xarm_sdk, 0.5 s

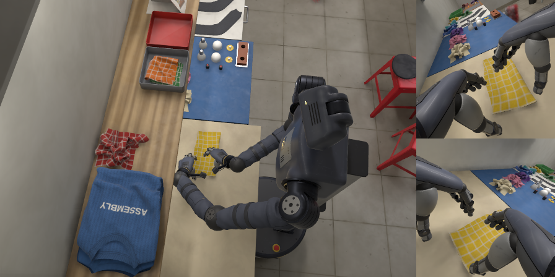R 403 -71 101, 28 16 -95, 61 -79 5, 86, tips 15 -4 124, 21 97 126, 3 97 126, -13 98 122, -27 96 107. L 476 -28 99, -23 -9 -97, -22 98 -4, 87, tips 15 4 124, 21 -98 126, 4 -97 125, -13 -98 121, -27 -96 106. Base. Camera 326 510 1784, 6 -39 -92, -98 -19 1
right.set_servo_cartesian([403.3, -71.3, 101.1, 176.9, -18.7, 38.7])
right.set_gripper_position(765)
right.move_thumb(14.6, -4.3, 124.2)
right.move_index(21.1, 97.0, 125.5)
right.move_middle(3.5, 97.1, 125.7)
right.move_ring(-12.6, 97.8, 121.6)
right.move_little(-27.2, 95.9, 106.5)
left.set_servo_cartesian([476.5, -28.4, 99.3, -177.9, -14.1, -168.0])
left.set_gripper_position(766)
left.move_thumb(15.1, 4.2, 124.4)
left.move_index(21.2, -97.6, 125.6)
left.move_middle(3.7, -97.3, 125.1)
left.move_ring(-12.5, -98.2, 121.5)
left.move_little(-27.1, -96.5, 106.3)
base.move(0.0, 0.0, 0.0)

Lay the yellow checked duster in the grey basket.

right.set_servo_cartesian([403.9, -52.4, 102.2, 176.0, -19.8, 32.8])
right.move_thumb(14.7, -4.2, 124.2)
right.move_index(21.1, 97.2, 125.5)
right.move_middle(3.5, 97.3, 125.7)
right.move_ring(-12.5, 97.9, 121.8)
right.move_little(-27.7, 98.5, 105.3)
left.set_servo_cartesian([468.2, -29.7, 101.2, -176.9, -15.1, -173.2])
left.set_gripper_position(765)
left.move_thumb(15.1, 4.1, 124.4)
left.move_index(21.1, -97.7, 125.6)
left.move_middle(3.6, -97.4, 125.6)
left.move_ring(-12.4, -97.5, 121.2)
left.move_little(-27.3, -97.8, 105.8)
